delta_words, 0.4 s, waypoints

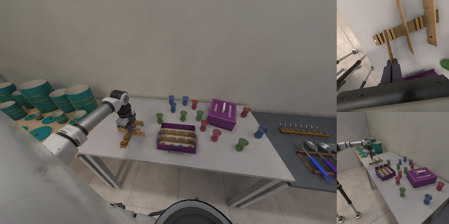R -222 509 430, 0 100 0, 26 0 96, 2. Base. Camera 628, 0 65 76, 100 0 0

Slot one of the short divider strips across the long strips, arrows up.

R right 111 down 2 away 7 cw 27 close 2 B500500500
